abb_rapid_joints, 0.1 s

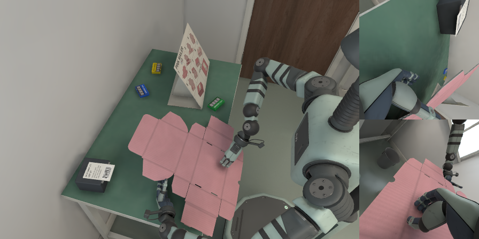R joints 71 48 67 131 18 40 -118, 337 -62 782, 23 -5 -97, 32 95 2, 26, tips 13 20 104, 18 59 105, 3 58 105, -10 59 102. L joints 52 46 99 66 6 -43 37, 578 152 853, 20 -90 38, -39 29 87, 81, tips 13 11 103, 18 -88 105, 3 -89 105, -11 -90 102. Torso joints 724. Base. Camera 369 614 1830, 19 -62 -76, -96 -28 0
T_ROB_R: MoveAbsJ [71.1,48.2,67.0,131.3,18.0,40.3,-118.4], vmax, fine, tool0;
T_ROB_R: g_MoveTo 25.8;
T_ROB_R: Set_thumb [12.8,19.9,104.1];
T_ROB_R: Set_index [18.1,58.9,105.2];
T_ROB_R: Set_middle [3.3,57.7,105.1];
T_ROB_R: Set_ring [-10.4,59.1,102.0];
T_ROB_L: MoveAbsJ [51.5,46.1,98.8,66.2,5.5,-43.3,36.7], vmax, fine, tool0;
T_ROB_L: g_MoveTo 80.6;
T_ROB_L: Set_thumb [12.6,10.7,103.2];
T_ROB_L: Set_index [17.6,-88.1,104.6];
T_ROB_L: Set_middle [2.9,-89.3,105.2];
T_ROB_L: Set_ring [-10.6,-90.1,102.1];
Set_torso [724.0];
Set_base [0.0,0.0,0.0];

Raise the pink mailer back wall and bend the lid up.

T_ROB_R: MoveAbsJ [71.8,48.2,67.0,131.2,19.3,39.9,-117.1], vmax, fine, tool0;
T_ROB_R: g_MoveTo 27.8;
T_ROB_R: Set_thumb [12.9,19.8,104.1];
T_ROB_R: Set_index [18.0,58.6,105.1];
T_ROB_R: Set_middle [3.3,61.4,106.4];
T_ROB_R: Set_ring [-10.4,58.9,102.3];
T_ROB_L: MoveAbsJ [54.3,42.4,96.6,63.2,7.1,-44.3,35.8], vmax, fine, tool0;
T_ROB_L: Set_thumb [12.6,10.3,103.3];
T_ROB_L: Set_index [17.8,-89.0,104.3];
T_ROB_L: Set_middle [2.9,-89.1,105.1];
Set_base [0.1,-0.2,0.0];
